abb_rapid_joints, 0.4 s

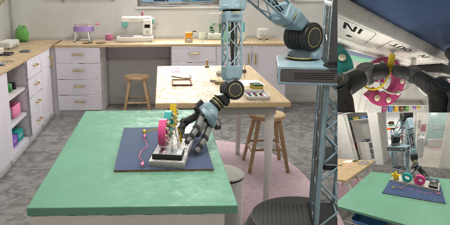R joints -46 52 9 123 27 -49 -108, 542 523 864, 67 40 -63, -58 81 -9, 3, tips 0 -20 160, 30 95 176, 0 6 162, -30 94 177. Torso joints 575. Camera 237 2385 1445, 18 -95 -25, -98 -19 -1
MoveAbsJ [-46.0,52.0,9.0,122.6,27.3,-48.8,-108.0], vmax, fine, tool0;
g_MoveTo 2.6;
Set_thumb [0.0,-19.5,160.5];
Set_index [30.3,94.6,176.1];
Set_middle [0.0,6.4,161.6];
Set_ring [-30.3,94.4,176.5];
Set_torso [575.2];

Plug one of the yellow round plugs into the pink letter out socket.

MoveAbsJ [-46.0,52.2,9.0,122.5,27.3,-48.7,-107.9], vmax, fine, tool0;
g_MoveTo 0.0;
Set_thumb [0.0,5.9,142.4];
Set_middle [0.0,-28.6,131.5];
Set_ring [-30.3,95.0,176.1];
